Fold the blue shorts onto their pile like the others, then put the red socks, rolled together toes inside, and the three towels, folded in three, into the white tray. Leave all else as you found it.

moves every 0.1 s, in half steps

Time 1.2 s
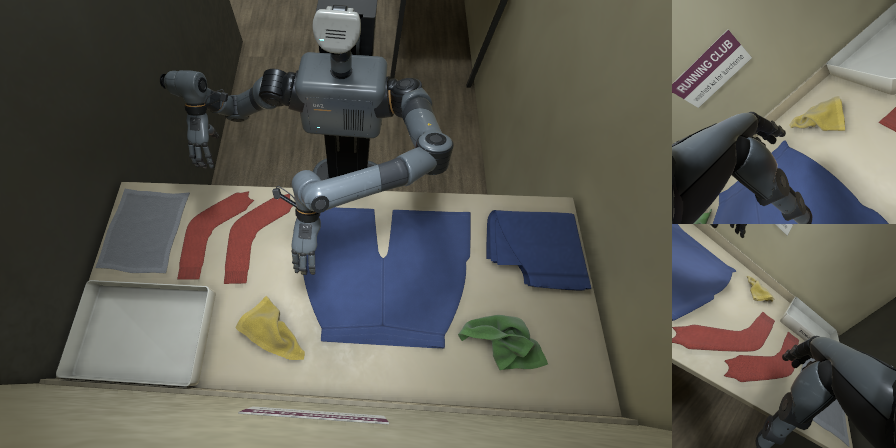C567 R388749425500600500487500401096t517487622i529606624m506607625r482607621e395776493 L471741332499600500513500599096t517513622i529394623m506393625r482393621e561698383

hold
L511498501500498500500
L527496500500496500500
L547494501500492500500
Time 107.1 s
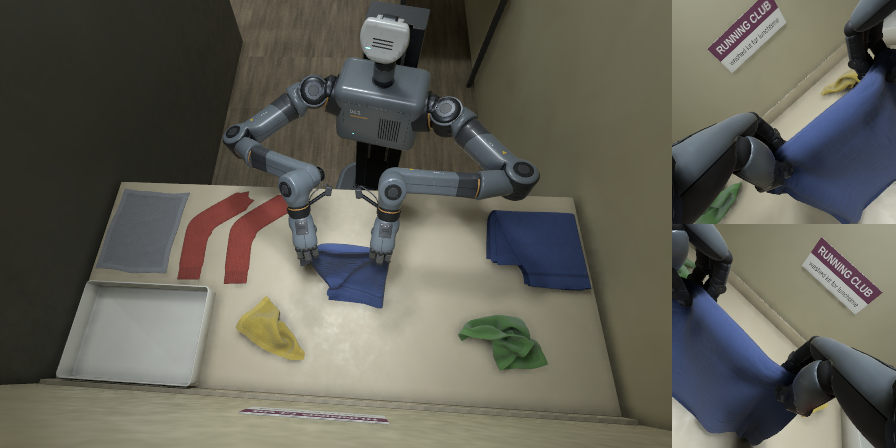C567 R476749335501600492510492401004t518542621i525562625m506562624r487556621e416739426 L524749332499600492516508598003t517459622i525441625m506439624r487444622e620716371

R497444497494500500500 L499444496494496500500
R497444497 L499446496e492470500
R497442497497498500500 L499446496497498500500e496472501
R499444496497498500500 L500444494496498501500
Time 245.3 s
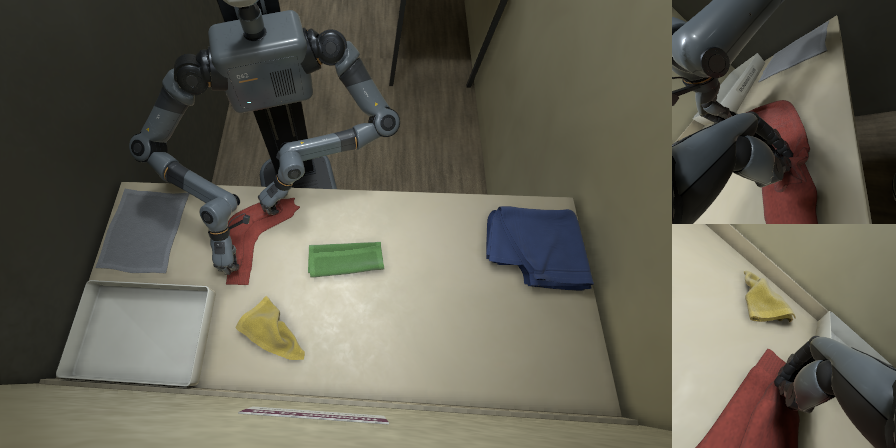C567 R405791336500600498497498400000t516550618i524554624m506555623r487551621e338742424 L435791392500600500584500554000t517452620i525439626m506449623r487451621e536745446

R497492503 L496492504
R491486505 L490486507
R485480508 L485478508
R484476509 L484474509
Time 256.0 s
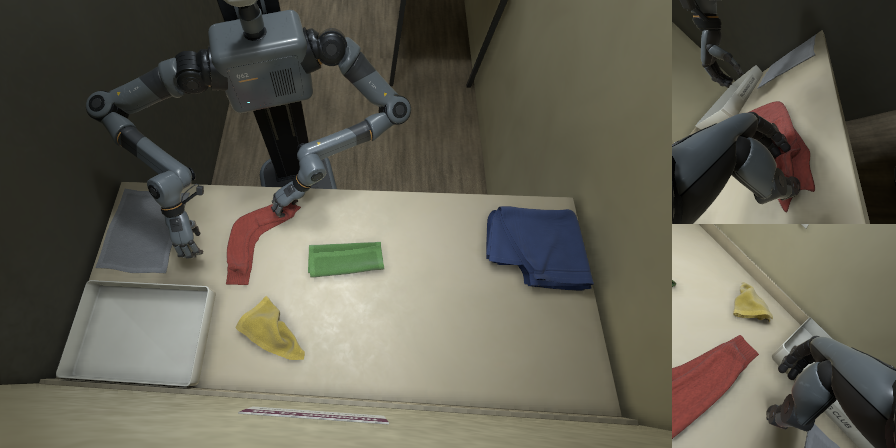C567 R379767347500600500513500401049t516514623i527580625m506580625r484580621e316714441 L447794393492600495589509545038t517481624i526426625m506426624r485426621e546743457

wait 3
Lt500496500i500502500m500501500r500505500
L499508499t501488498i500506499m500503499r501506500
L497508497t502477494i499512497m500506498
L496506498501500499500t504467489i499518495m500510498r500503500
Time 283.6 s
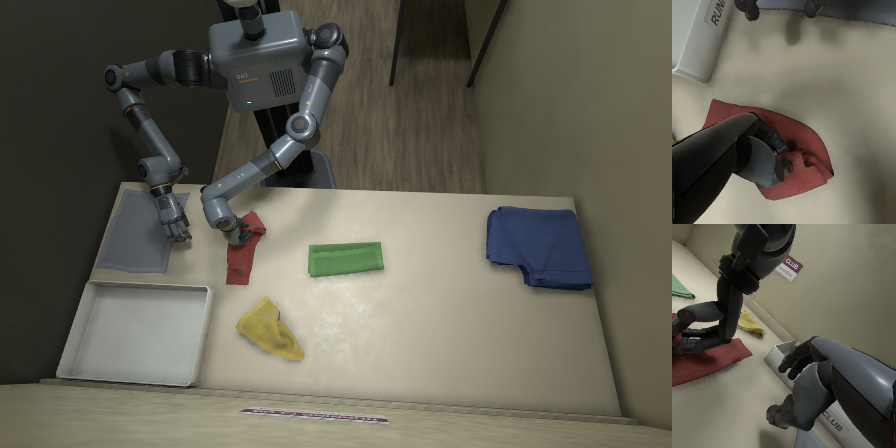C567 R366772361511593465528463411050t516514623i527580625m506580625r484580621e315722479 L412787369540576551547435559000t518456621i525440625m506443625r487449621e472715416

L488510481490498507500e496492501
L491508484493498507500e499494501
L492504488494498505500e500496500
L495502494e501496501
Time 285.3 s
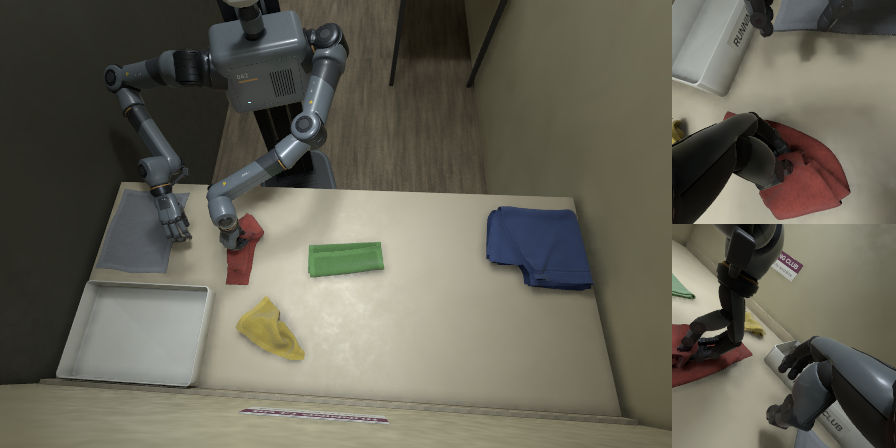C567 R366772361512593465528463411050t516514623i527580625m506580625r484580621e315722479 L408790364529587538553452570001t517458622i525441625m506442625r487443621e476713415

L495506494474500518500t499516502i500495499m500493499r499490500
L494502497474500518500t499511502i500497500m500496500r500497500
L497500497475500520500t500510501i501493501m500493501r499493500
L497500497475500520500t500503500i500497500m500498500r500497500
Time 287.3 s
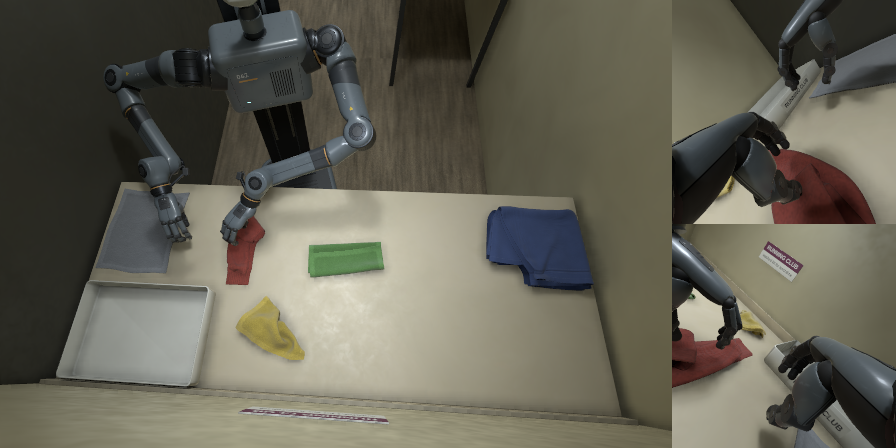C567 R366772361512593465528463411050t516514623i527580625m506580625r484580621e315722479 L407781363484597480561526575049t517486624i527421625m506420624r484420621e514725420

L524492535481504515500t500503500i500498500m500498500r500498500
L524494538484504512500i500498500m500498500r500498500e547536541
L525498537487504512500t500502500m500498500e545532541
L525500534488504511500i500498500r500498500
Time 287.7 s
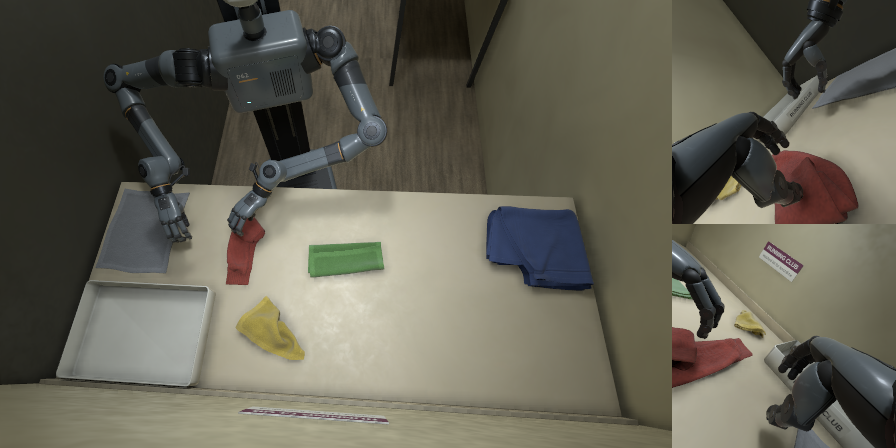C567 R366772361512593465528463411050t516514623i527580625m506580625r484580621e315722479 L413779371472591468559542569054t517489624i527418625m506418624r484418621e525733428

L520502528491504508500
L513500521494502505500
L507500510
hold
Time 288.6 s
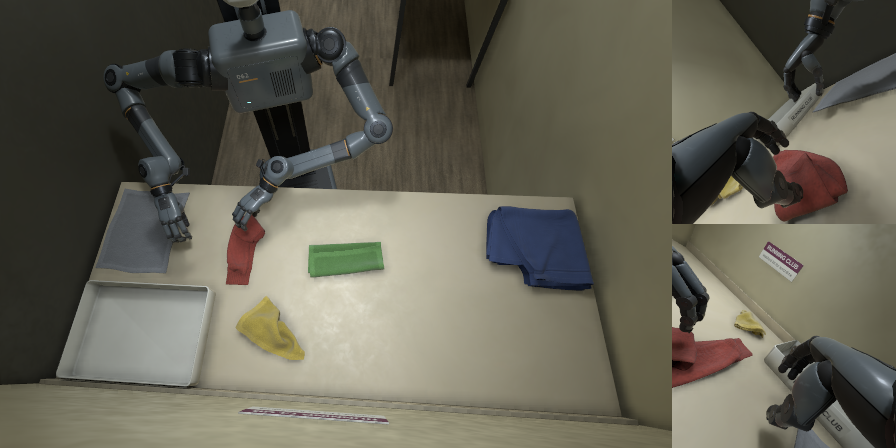C567 R366772361511593465528463411050t516514623i527580625m506580625r484580621e315722479 L415779374469588465559547566055t517489624i527417625m506417624r484417621e530738434

R503500500500498500500 L503500503 B501500495
R504502502 L504500502499498501500 B502500493
R507500502 L506500503 B502500491
R510498499500498500500 L510502505500498500500 B503500489
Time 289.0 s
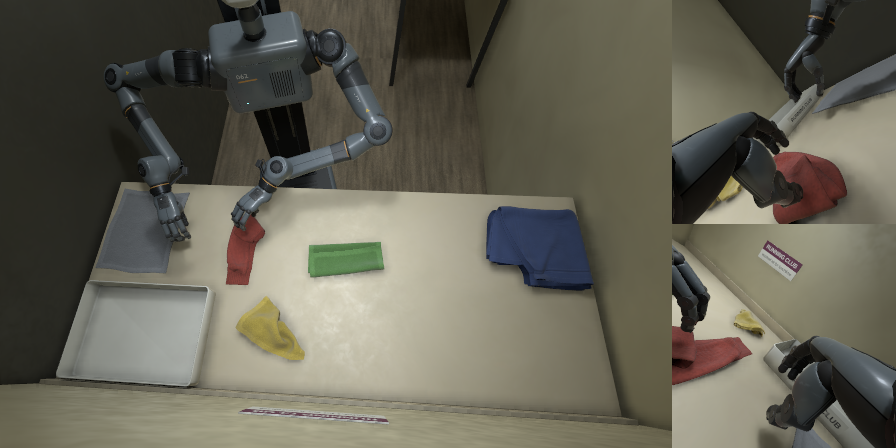C567 R365772362511593465527463411050t516514623i527580625m506580625r484580621e315722480 L414779375468588465559548565055t517489624i527417625m506417624r484417621e530739433

R513500499500496500500 L512500505 B503500488
R517502498500496500500 L514500504500496500500 B503500486
R519500497500496500500 L515500505500494500500 B503500485
R521498497500494500500 L518500505500494500500 B504500483
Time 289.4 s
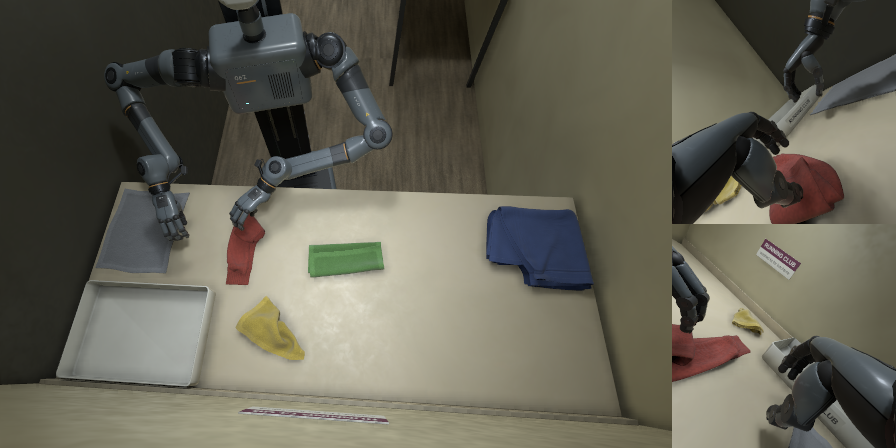C567 R363772363511593465526463411050t516514623i527580625m506580625r484580621e314723482 L413779375468588465560547565055t517489624i527417625m506417624r484417621e530739430

R526500496500494500500 L521500505500494500500 B505500482
R527500494500494500500 L524500505500494500500 B505500481
R529500493500494500500 L528500504500494500500 B505500480
R532500493500492500500 L529500506500492500500e519494512 B505500479
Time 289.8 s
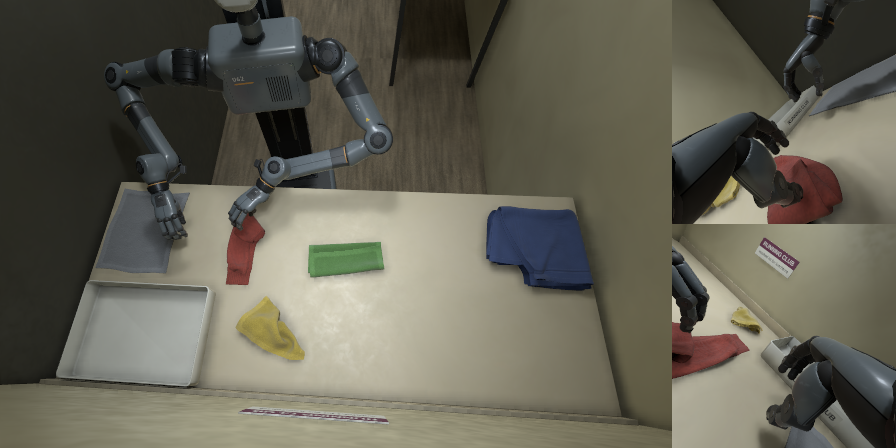C567 R362772363510593465525463410050t516514623i527580625m506580625r484580621e314724483 L412780375468588465561547564055t517489624i527417625m506417624r484417621e530740426

R533498495499492499500 L528498507500492500500e519494512 B506500478
R534500493499492499500 L529500506500492500500 B506500477
R536500492500492500500 L531500504500492500500 B506500476
R537500491500490500500 L534500505500492500500 B506500476
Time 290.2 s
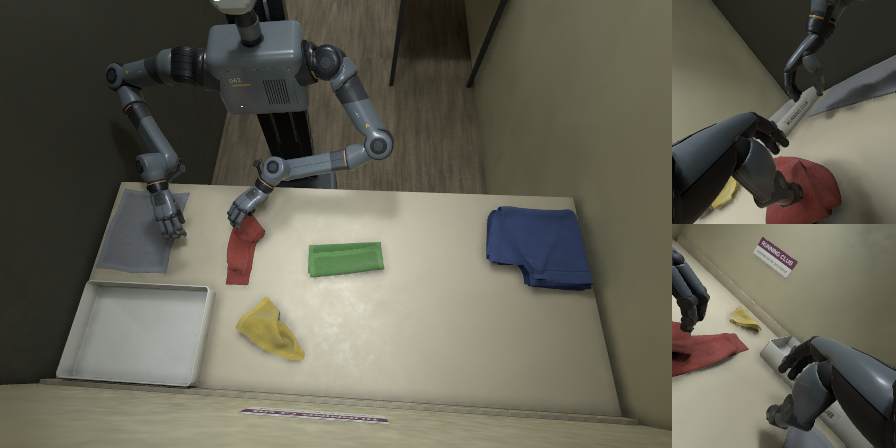C567 R361772364510593464525463410050t516514623i527580625m506580625r484580621e313725484 L411779375467588466561548564055t517489624i527417625m506417624r484417621e530739420

R539500489500490500500 L535500506500492500500 B506500476
R539500489500492500500 L536500508501490499500 B506500476
R540498491500492500500 L537500505501490499500 B506500476
R540498491500490500500 L535500506500492500500e523494517 B506500476
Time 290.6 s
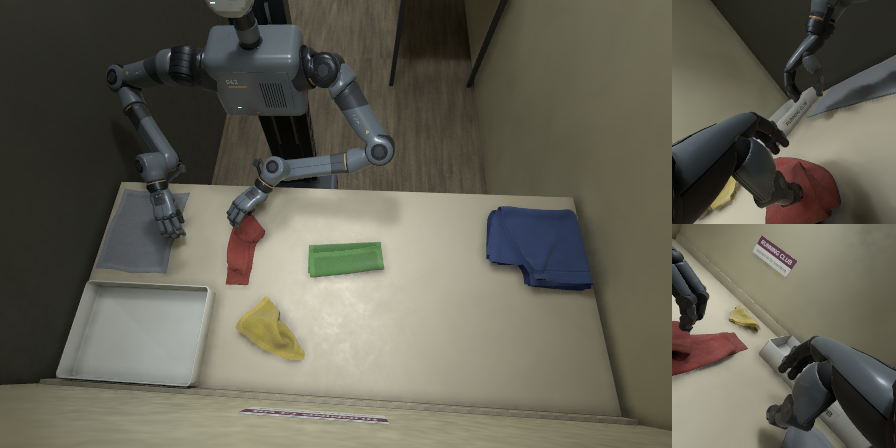C567 R361772364510593464524463410050t516514623i527580625m506580625r484580621e312727484 L411779375467588466561547564055t517489624i527417625m506417624r484417621e531739415

R539500489500490500500 L535500506500490500500e523494517 B506500477
R539500489500490500500 L535500506500490500500e522496518 B506500477
R539500489500490500500 L534500505500492500500 B505500478
R539500489500492500500 L532500503500492500500 B505500478
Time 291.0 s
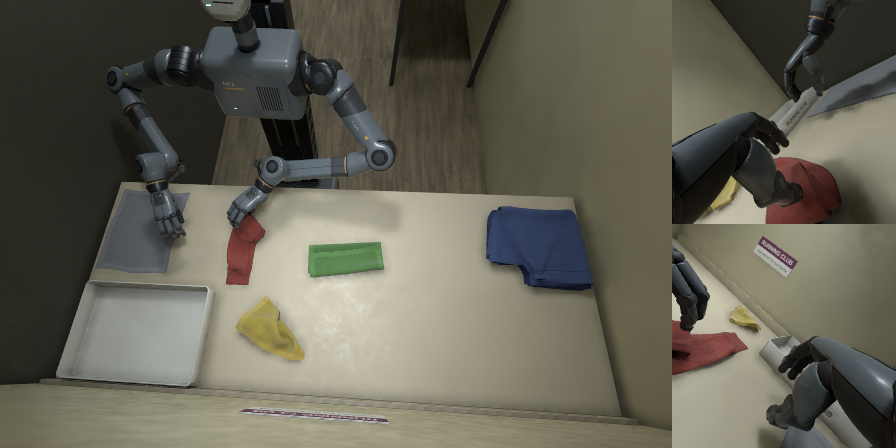C567 R361772364510593464525463410050t516514623i527580625m506580625r484580621e311729484 L411779375467588466561547563055t517489624i527417625m506417624r484417621e531738409

R536498489499492499500 L534500505500490500500 B505500479
R536498489499492499500 L532500503500490500500 B505500480
R536500489500492500500 L530502503499492499500 B505500482
R533500489500492500500 L528500504499494499500 B505500483
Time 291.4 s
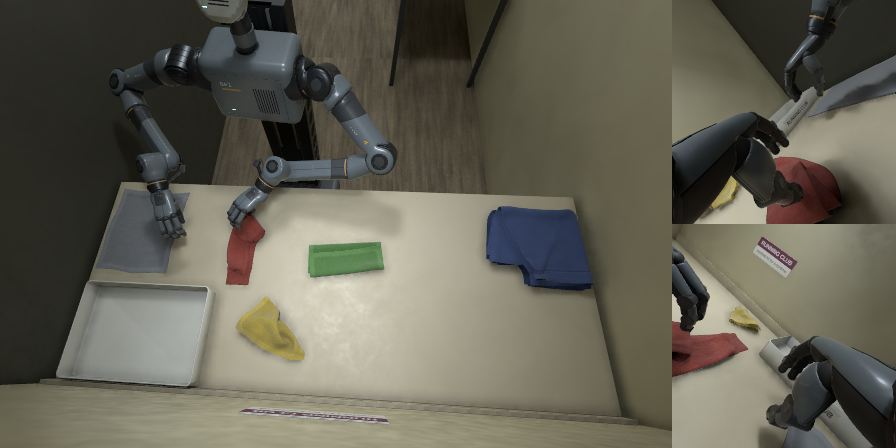C567 R361772364510593464525463411050t516514623i527580625m506580625r484580621e312732484 L411779375468588465561547563055t517489624i527417625m506417624r484417621e531737406

R529500490501492499500 L530500503500492500500 B504500485
R527500492501492499500 L525500501500492500500e517490509 B503500486
R526498493500494500500 L524500503500494500500 B503500488
R523498493500494500500 L518498502500496500500 B503500489
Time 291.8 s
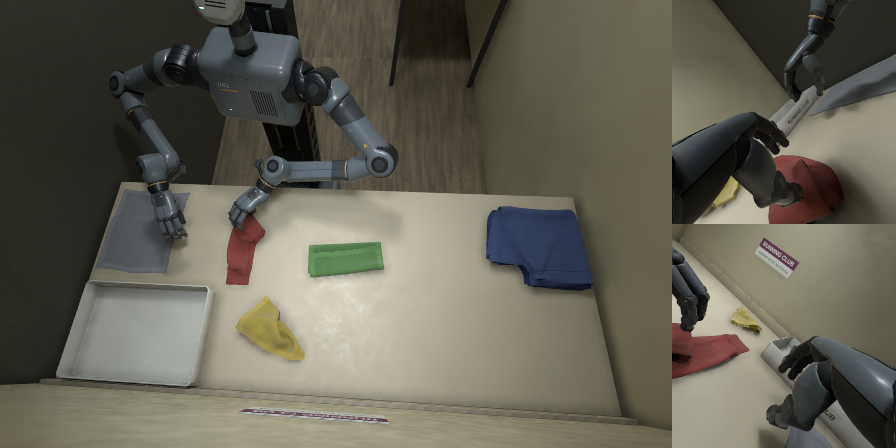C567 R362772363510593465525463411050t516514623i527580625m506580625r484580621e311733482 L412779375468588465560547564055t517489624i527417625m506417624r484417621e532736403

R520500493 L517500501500496500500 B502500491
R517500492500496500500 L516500499500496500500 B502500493
R516500494500496500500 L514500501500496500500 B501500495
R512500495 L511500501500496500500 B501500496
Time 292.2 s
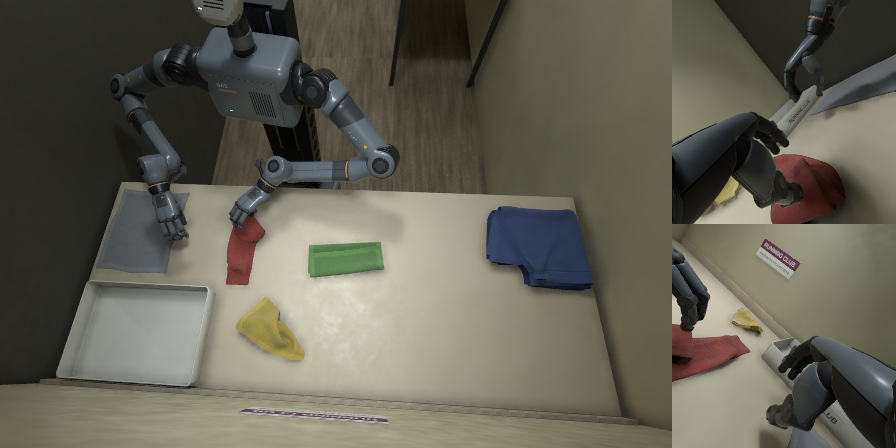C567 R363772362511593465526463411050t516514623i527580625m506580625r484580621e311734481 L413779375468588465560547564055t517489624i527417625m506417624r484417621e532735402

R510500496499498499500 L508500500
R509500498e497496494 L506500500500498500500
R506500497500498500500e496494493 L504500499
R503498497 L504500499
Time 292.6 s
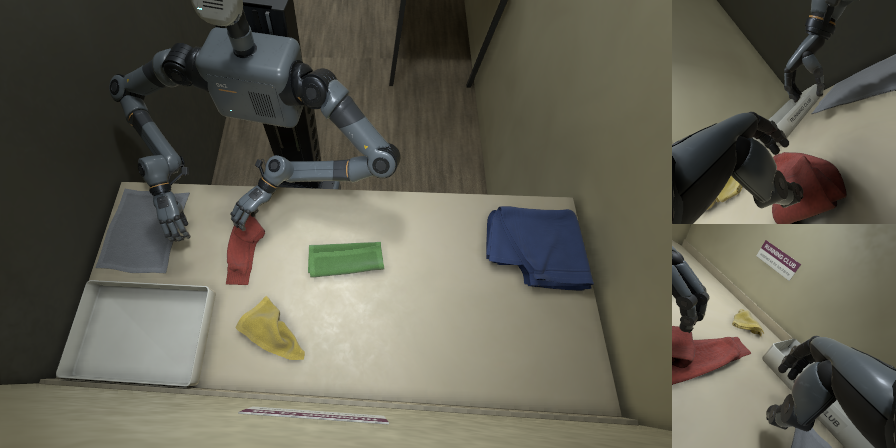C567 R365772362511593465527463411050t516514623i527580625m506580625r484580621e311734480 L414779374468588465559547565055t517489624i527417625m506417624r484417621e533734402

hold
R503500500
hold
hold
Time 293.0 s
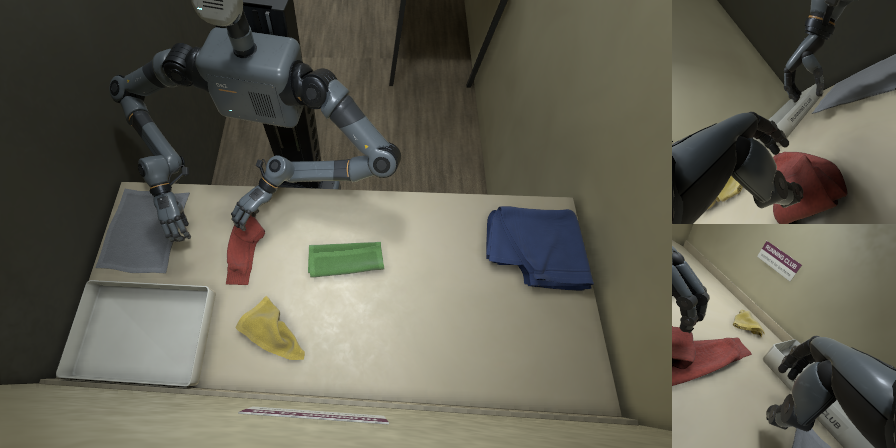C567 R365772361511593465527463411050t516514623i527580625m506580625r484580621e311735480 L414779374468588465559547565055t517489624i527417625m506417624r484417621e533734402

hold
L503506503i500501500r500501500
L503512506501502499500t500498500i500502500m500502500r500503500
L504518507501504499500t500495500i500503500m500501500
L505524509501504499500t500498500m500502500
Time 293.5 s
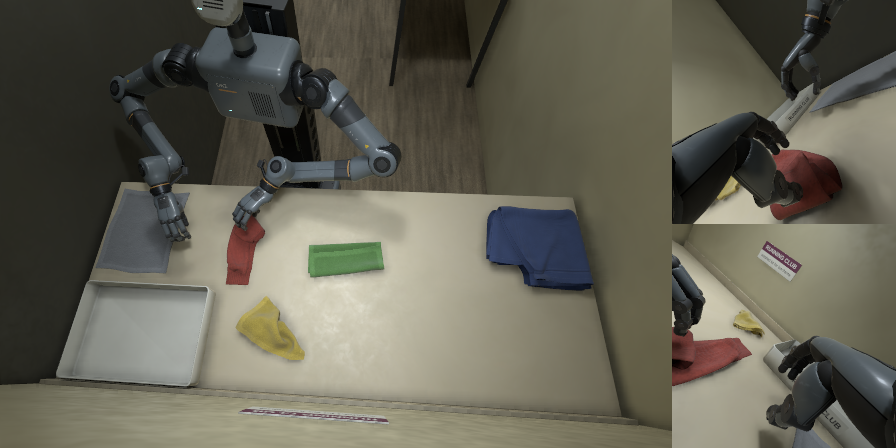C567 R365772361511593465527463411050t516514623i527580625m506580625r484580621e311735480 L415782375469588466560547565052t517487624i527419625m506419624r484419621e534734403

L504528507501504499500t500496500i500503500r500502500
L501528504503504497500t500490499i500506500m500504500
L500528500506502495500t500499500i500501500m500500501
L499528499507500493500t500495500i500504500m500503500r500501500
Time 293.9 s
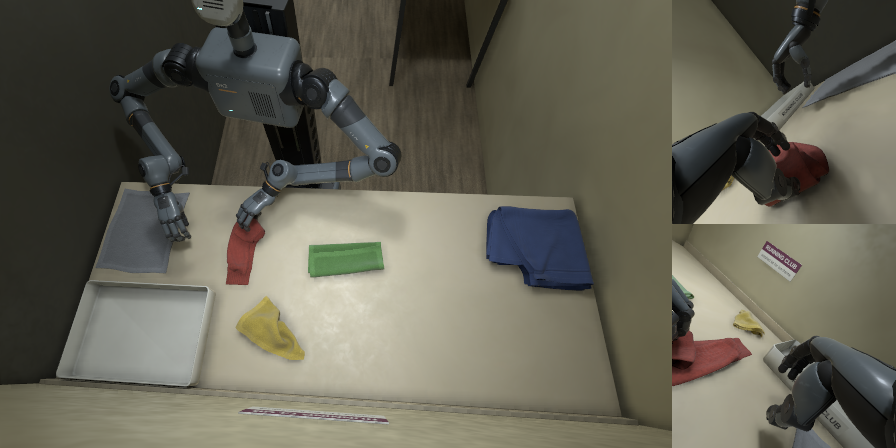C567 R365772361511593465528463411050t516514623i527580625m506580625r484580621e311735480 L416788376470590469563543564042t517480623i526423625m506421625r485421621e533736404

L499522499506500495500t500504500i500499500m500501500
L497516497504500496500t500503500
hold
Lt500503500
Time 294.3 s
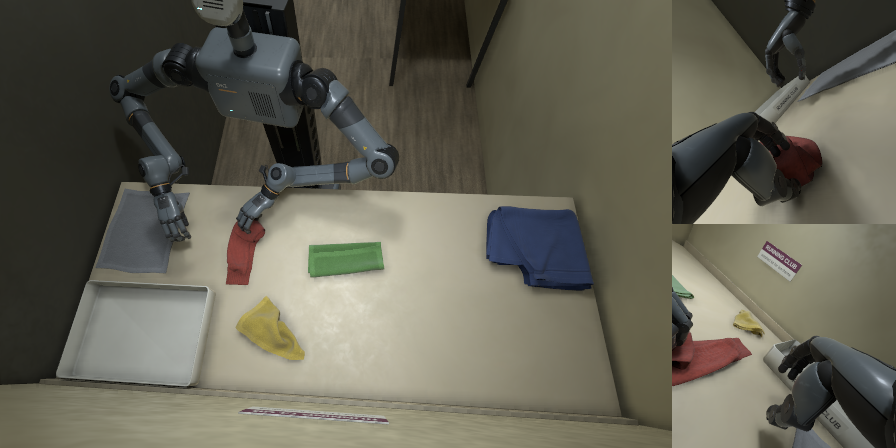C567 R365772361511593465527463411050t516514623i527580625m506580625r484580621e311735480 L415792376473592472564539566044t517483623i526423625m506422625r485421621e532737403

hold
hold
L501504501499500501500t500501500i500501500m500501500r501506499e501498499
L501506501498500504500t501487498i499507499m500504499
L501508501497500506500t502473494i499515497m500508498r500505500
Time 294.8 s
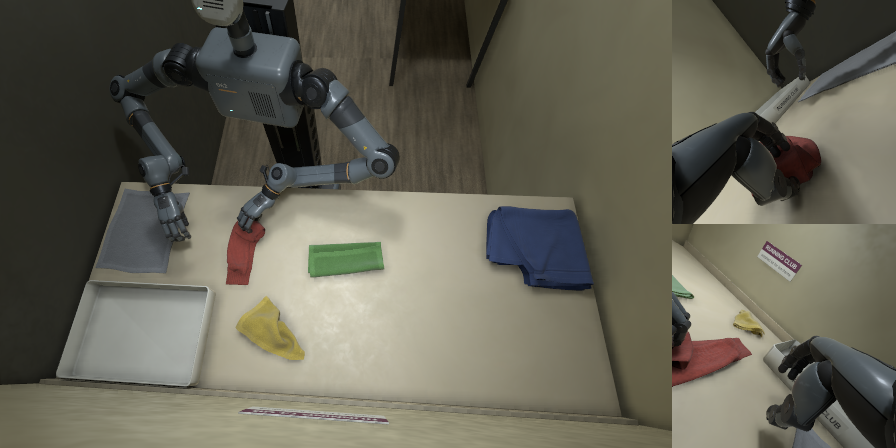C567 R365772361511593465527463411050t516514623i527580625m506580625r484580621e311735480 L415792376471591471564541565034t517476622i526427624m506425624r485426621e532737403

L500508500496500504500t504464488i498520495m500511497r500503500
L500504500496500504500t503472490i499517496m500511498r500505500
L501502501496500504500t502483493i499513496m500510498r501507500
L501502501496500504500t502485494i499515496m500509498r501507500
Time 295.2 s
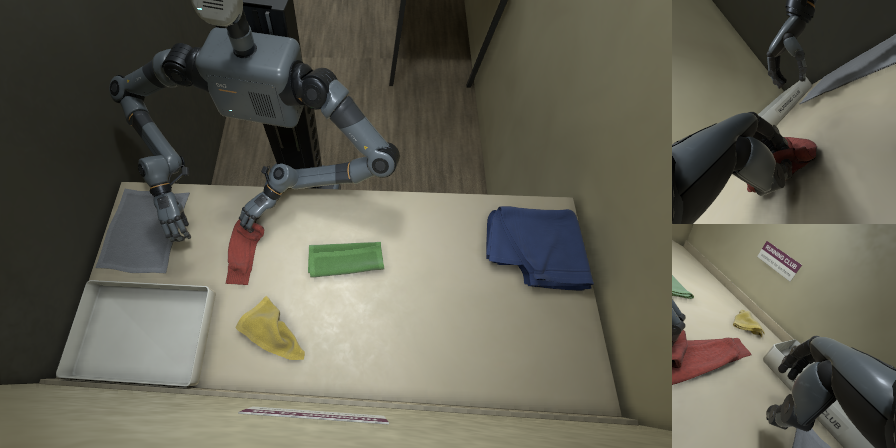C567 R365772361511593465527463411050t516514623i527580625m506580625r484580621e311735480 L415793376468589468562545564006t518457618i525436623m506433623r486432621e533738405

L503504500496500504500t502483492i499516495m500510498r501506500
L500504500496500504500t502482492i499517495r500505500
L500504500496500504500t502481491i499518494m500510497r500505500
Lt502480491m500510497
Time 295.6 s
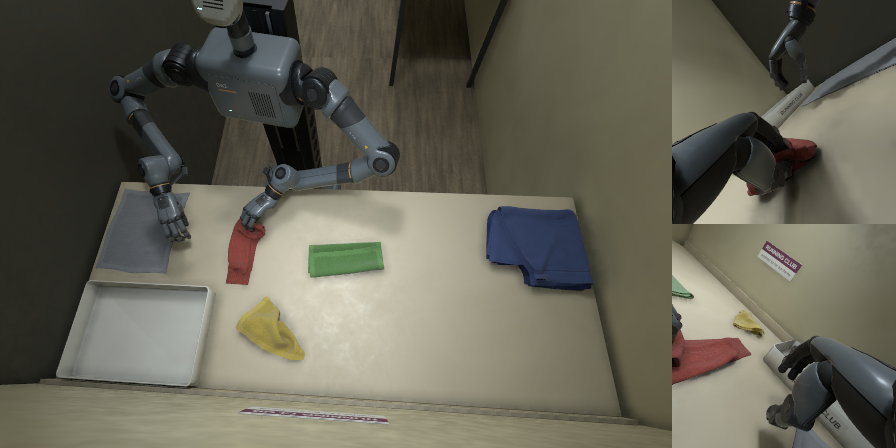C567 R365772361511593465527463411050t516514623i527580625m506580625r484580621e311735480 L415793376466587465561549562004t518457619i525436624m506436623r486437622e533739406

L501502501498500504500t502480490i498519493m500511497r500504499
L500504500497500506500t503479490i498520493r500504499
L500504500496500504500t503478489m500511496
L500502500496500504500i498521492m500511496r500504500
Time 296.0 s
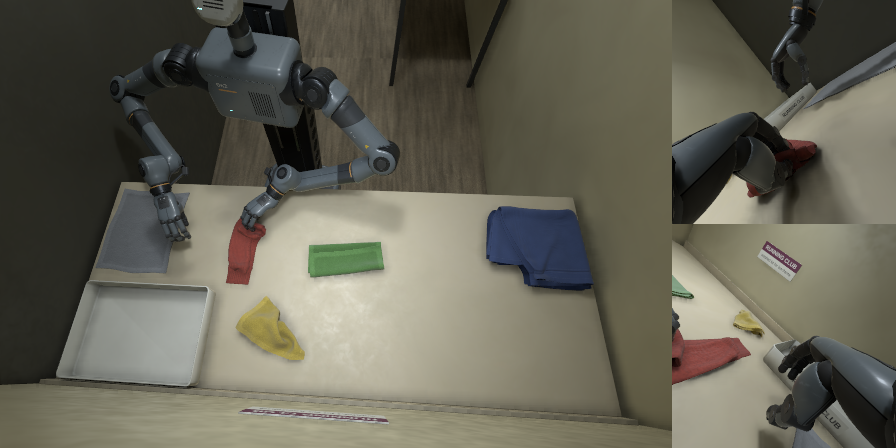C567 R365772361511593465527463411050t516514623i527580625m506580625r484580621e311735480 L415793376463585463559552561004t519457620i525437624m506436624r486439621e534740408

L500502500497500503500m500511496
L500504500499500501500
Lt502477489m500512496r500503499
Lt502477488r500503499
Li498522492m500512495
Lt503476488r500504499
hold
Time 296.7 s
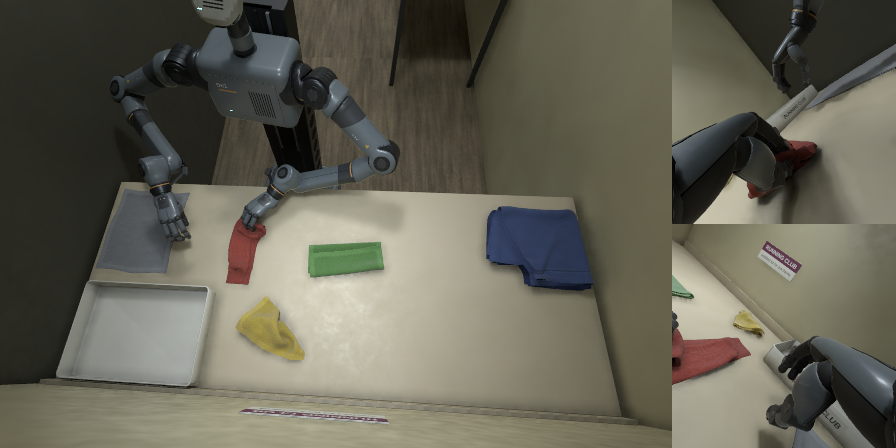C567 R365772361511593465527463411050t516514623i527580625m506580625r484580621e311735480 L415793376462584461559555560003t519457620i525437625m506438625r486441622e534741408

Lt503475487i498523491m500512495
Lm500513495r500504499
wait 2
L499496496504498496500t503474487
L497492494510498491500r500504499
L495486491519496485500
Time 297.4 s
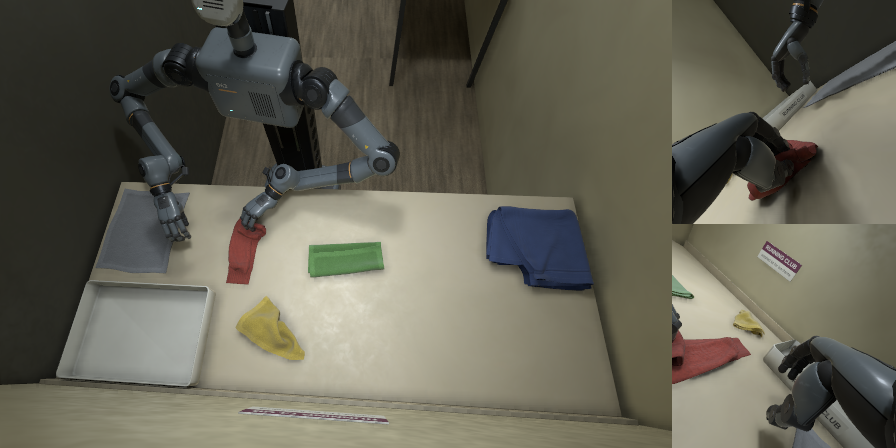C567 R365772361511593465527463411050t516514623i527580625m506580625r484580621e311735480 L415792375466587465560548564003t519457621i525437625m506438625r486442622e533740407

L495480488524494481500t503474486i498524490m500513494
L495478488524494479500
L493480490521494478500r500503499
L493482490522492480500e469474450
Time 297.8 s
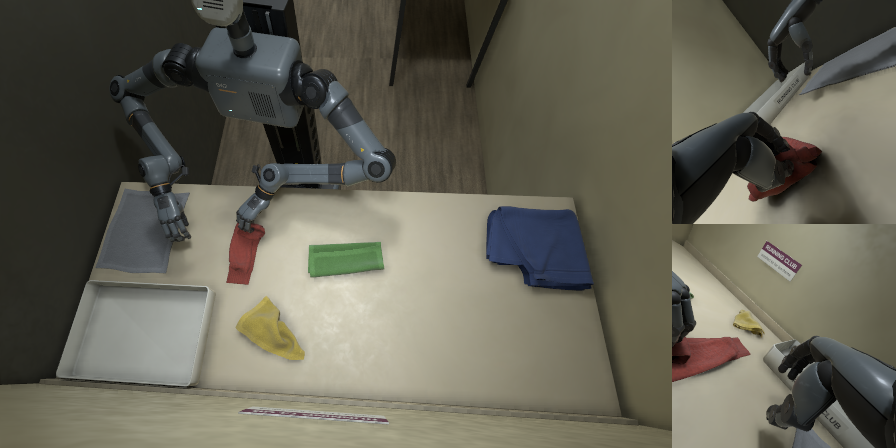C567 R365772361511593465527463411050t516514623i527580625m506580625r484580621e311735480 L414788373482596480563527573003t519458621i525437625m506439625r487443622e529736399

L494484487525492480500t503473485e467472452
L494484487525492480500r500503499e467474457
L495484488526492482500
L494484487526492482500
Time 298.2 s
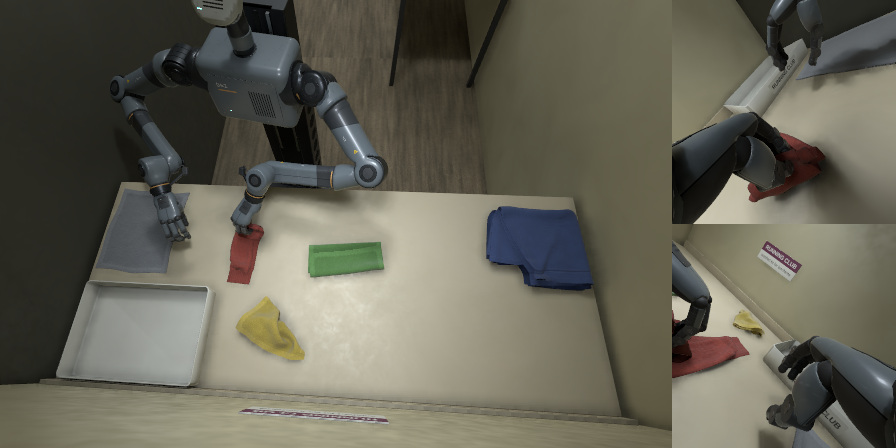C567 R365772361511593465527463411050t516514623i527580625m506580625r484580621e311735480 L413785371497600498560503580003t519458621i525438625m506439625r487443622e522730389

L494486487524492481500t503472485i498524490
L494488487524492481500
L494490484525490483500m500512495r500503499
L494490484525490483500
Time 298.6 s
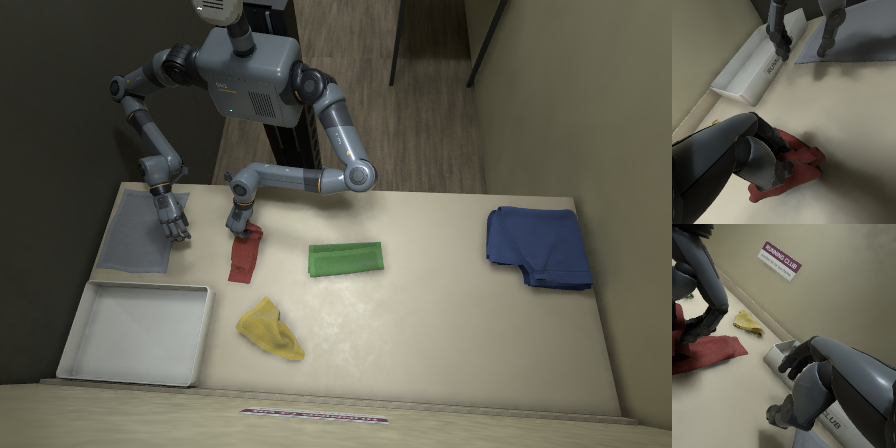C567 R365772361511593465527463411050t516514623i527580625m506580625r484580621e311735480 L412783369508599514555483582003t518459622i525438625m506440625r487444622e514726383

L494492484525490483500m500512495
L494494481526490484500
L495496480528488486500
L494496478526486487500t504470484
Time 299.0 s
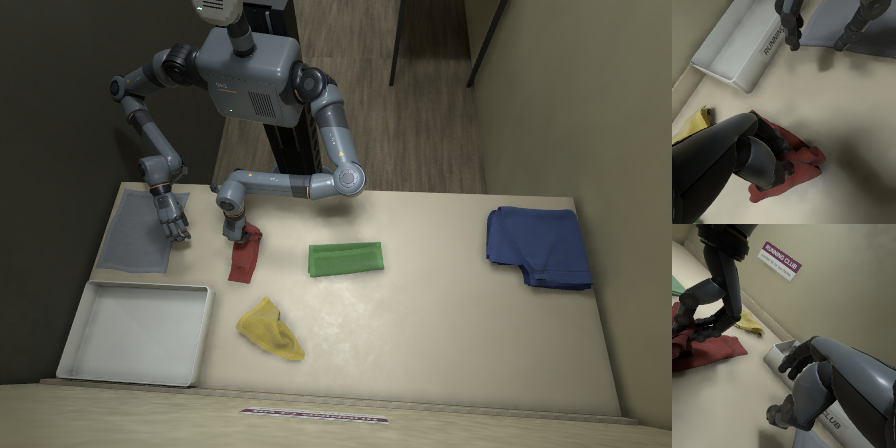C567 R365772361511593465527463411050t516514623i527580625m506580625r484580621e311735480 L411781366518591537543458580003t518459622i525439625m506440625r487444622e506723378

L493496477526488487500
L494496476526488487500m500512495r500503499
L494500476523488487500
L493504471525484489500
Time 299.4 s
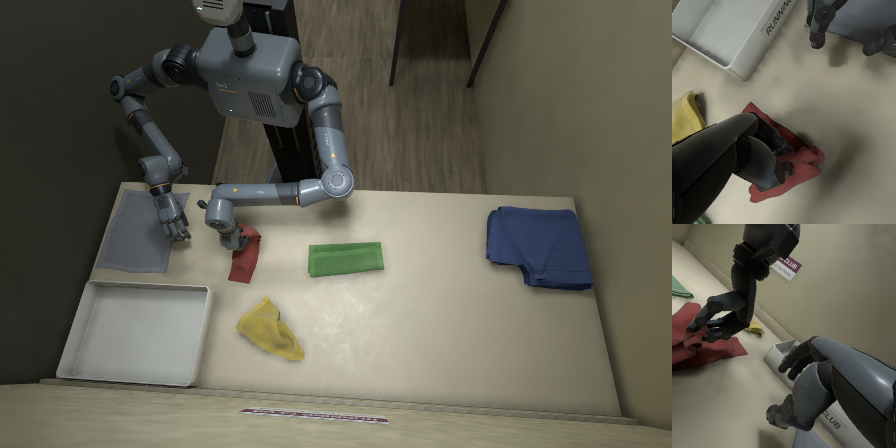C567 R365772361511593465527463411050t516514623i527580625m506580625r484580621e311735480 L410780361523580556531440574003t518460622i525439625m506441625r487445621e497722375

L495506467525482491500i498523490e458496489
L495510464522482491500e461496492
L493516466519482494500t504468483e461502495
L494518470510484496500
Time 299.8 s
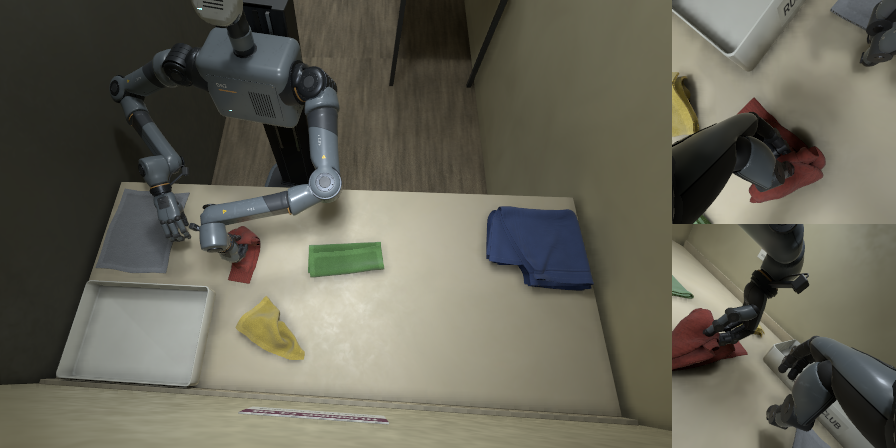C567 R365772361511593465527463411050t516514623i527580625m506580625r484580621e311735480 L408782355519569570519428566003t518460622i525440625m506441625r487445621e488722374

L497520473501486499500
L500518479497488500500
L501516489496492501500r500503500
L500508494
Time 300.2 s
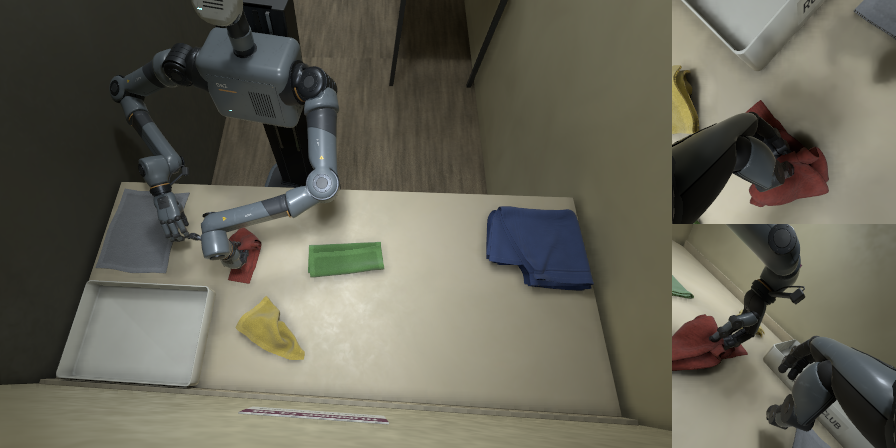C567 R365772361511593465527463411050t516514623i527580625m506580625r484580621e311735480 L407787350513569571513428568003t517460622i525440625m506441625r487445622e486723374

Lr500503499
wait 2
L500500500
Lt504471486i498521492
L499504499494500500500t503477490i499517494m500508496
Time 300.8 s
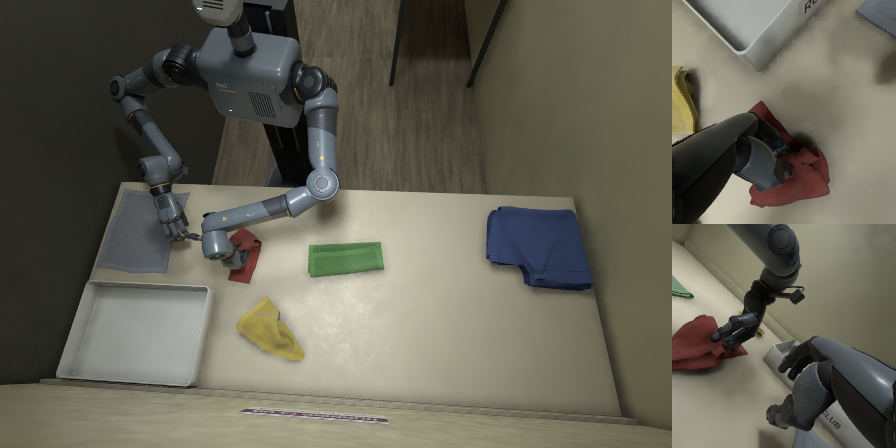C567 R365772361511593465527463411050t516514623i527580625m506580625r484580621e311735480 L407787350513570570513429569004t517461623i525441625m506442625r487446622e486724374

L497506497487500501500t502481492i499514495m500507497
L499508496481500503500t501487495i499510496m500505498r500500499
L499508493476500506500t500498499i500503498m500501499r500496500
L499506493473500506500t500508501i500496500m500495500r499492499
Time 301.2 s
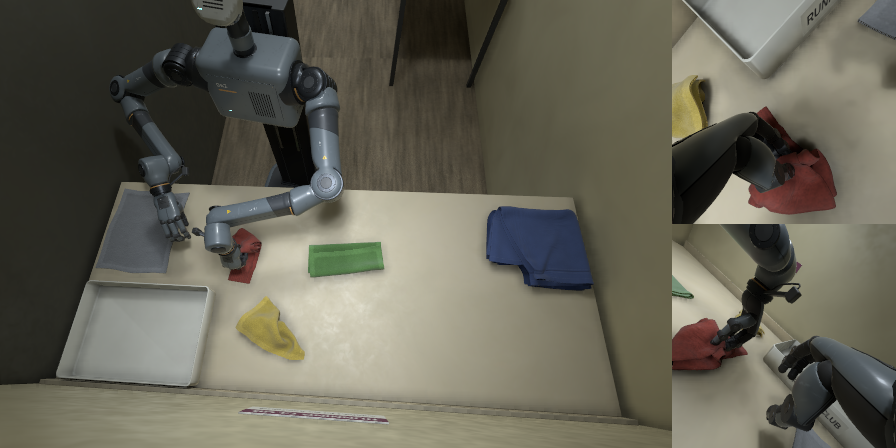C567 R365772361511593465527463411050t516514623i527580625m506580625r484580621e311735480 L407789348510580558515441579006t517463623i525440624m506441625r487443621e490724375

L499504496471500504500t500506501i500498500m500498500
L499500496473498503500t500510500i501493500m500493499r499492500
L499498496474500504500t500505500i500498500m500498500r500497500
L500500497473500506500t500506500i500495500m500495500r500495500
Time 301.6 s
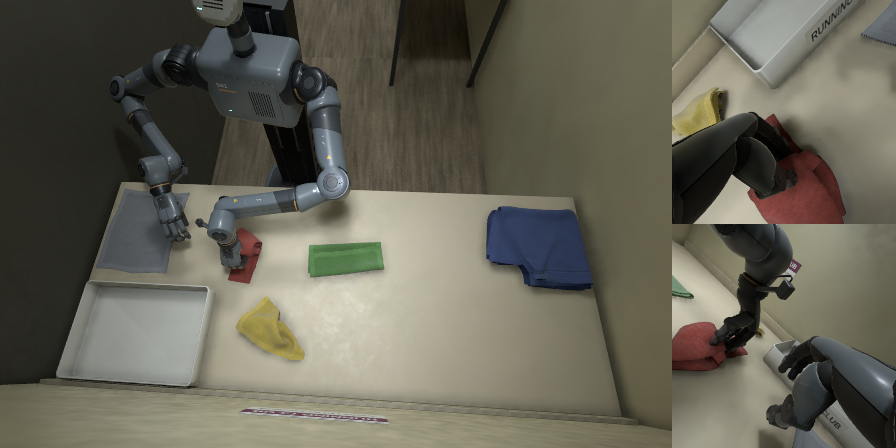C567 R365772361511593465527463411050t516514623i527580625m506580625r484580621e311735480 L406789347508590543516456589020t517472623i525435625m506435624r486435621e494724376

L500500497473500506500t500502500
L500500497474500504500t500503500i500496500m500496500r500495500e517500504
L499498499474500504500
L499500499471500504500t500504500i500497500m500497500r500497500
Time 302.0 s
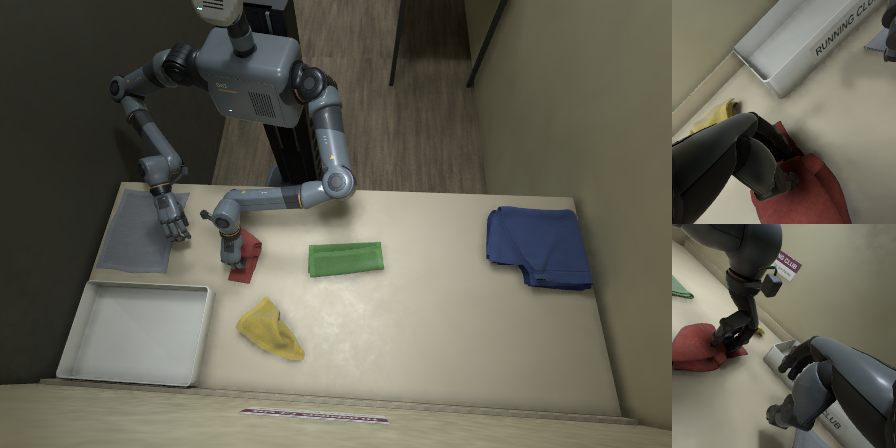C567 R365772361511593465527463411050t516514623i527580625m506580625r484580621e311735480 L406789345504598521517479596028t517475623i526431625m506431625r485430621e498725376

L500500497474500504500r500498500
L500500500480500505500t500503500i500497500m500497500r500498500
L501500501486500502500
L500500500493500501500
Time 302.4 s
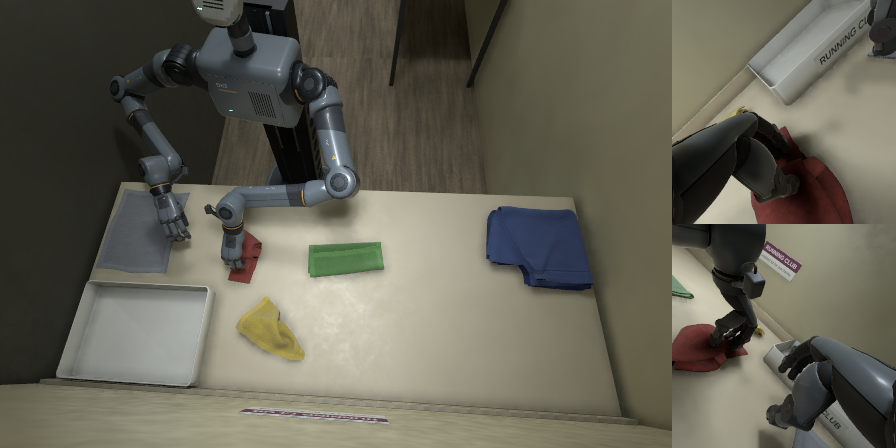C567 R365772361511593465528463411050t516514623i527580625m506580625r484580621e311735480 L406789344501600507518493598034t517478623i526428625m506428625r485428621e500727378

hold
hold
L500500500r500499500
L500492500494502500500t500502500i500498500m500498500r500498500
L499480499487504501500t500503500r500497500
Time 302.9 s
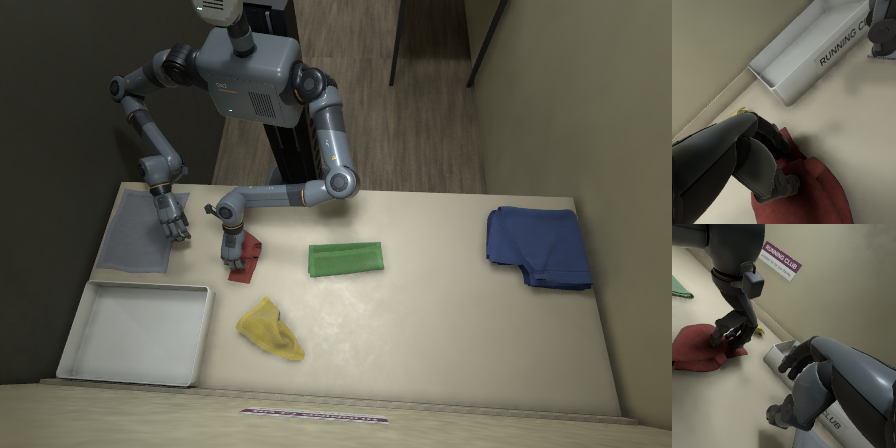C567 R365772361511593465527463411050t516514623i527580625m506580625r484580621e311735480 L406788344501600506518494598035t517479623i526427625m506427625r485427621e501727378

L500472500480506505500t500506500i501494500m500494500r499494500e513488499
L501466501473506506500t500502500i500498500m500498500r500498500
L501470504473508506500t500506500i501494500m500494500r499494500
L504478510474510507500t500502500i500498500m500498500r500498500
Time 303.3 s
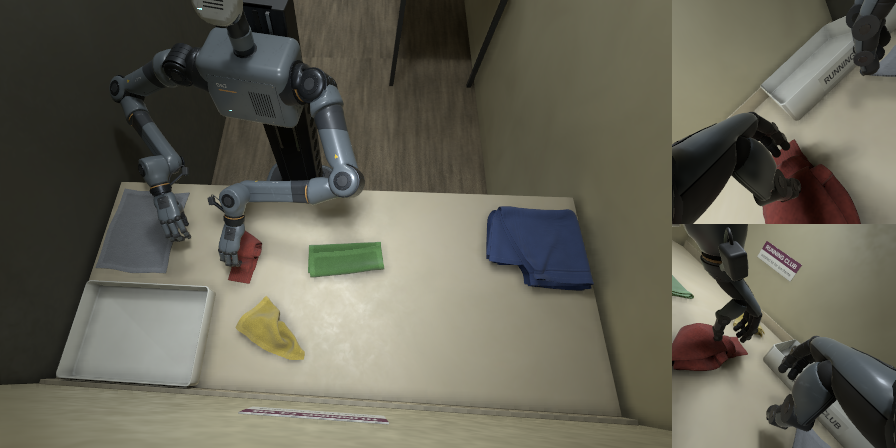C567 R365772361511593465527463411050t516514623i527580625m506580625r484580621e311735480 L406782344497599487523513596044t517483623i526423625m506423625r485422621e504725378

L507482520473512508500t500506500i501494500m500494500r499494500
L510486532474512507500t500502500i500499500m500499500r500499500
L514488539477510507500t500506500i500495500m500495500r500495500
L516492542478510506500t500502500i500498500m500498500r500498500e526504514
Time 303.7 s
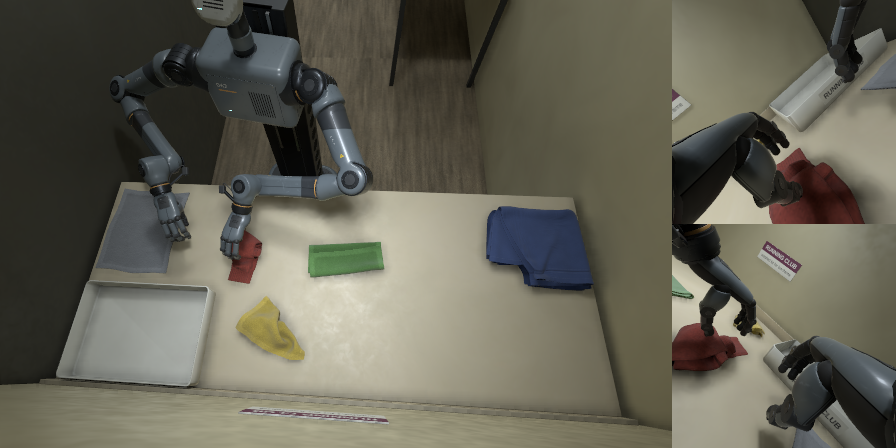C567 R365772361511593465527463411050t516514623i527580625m506580625r484580621e311735480 L407778348490595471529531591052t517488623i527419625m506419625r484418621e510727381

L515496543481510506500t500505500i500496500m500495500r500495500e523504514
L513496542484508506500t500502500i500498500m500498500r500498500e521506514
L511498533488506505500t500503500i500497500m500497500r500497500
L510500523491504502500
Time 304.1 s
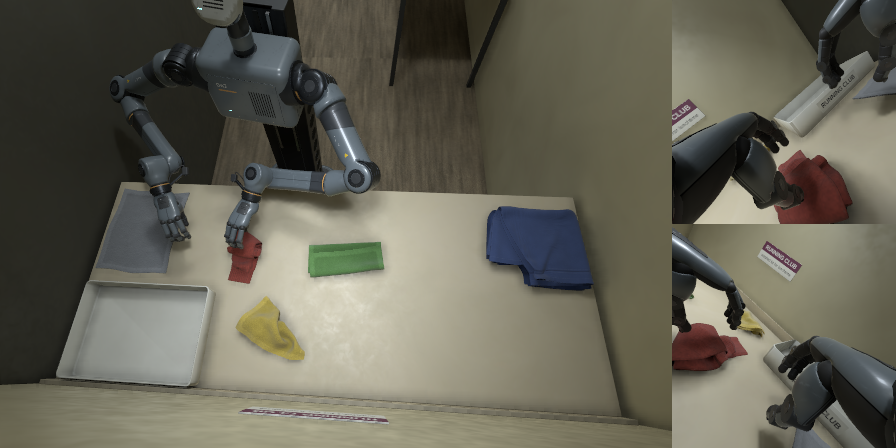C567 R365772361511593465528463411050t516514623i527580625m506580625r484580621e311735480 L411777358483589458533545583061t517492623i527415625m506414625r484414621e515728384

L505502512
hold
hold
L500500500
hold
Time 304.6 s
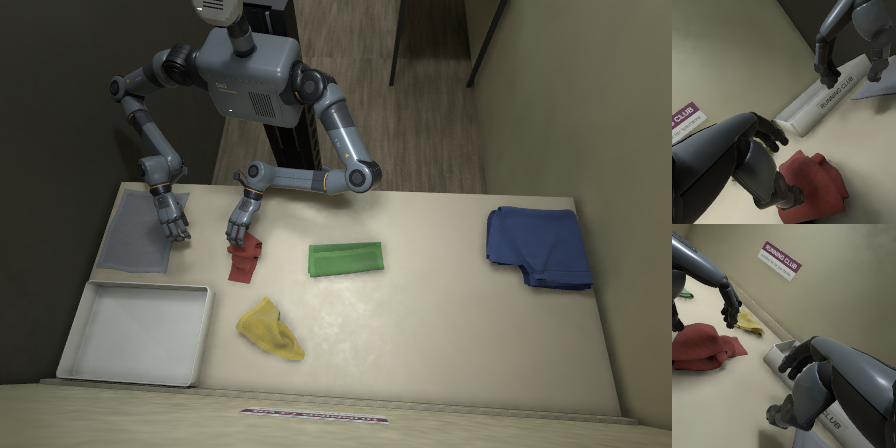C567 R365772361511593465527463411050t516514623i527580625m506580625r484580621e311735480 L411777359482588457534547582063t516493623i527413625m506413625r484413621e516728385

L500504503500502500500
L498512507t500499500r500501500
L498518510503504500500i500501500m500501500
L498522510504508499500t500498500i500502500m500502500r500502500
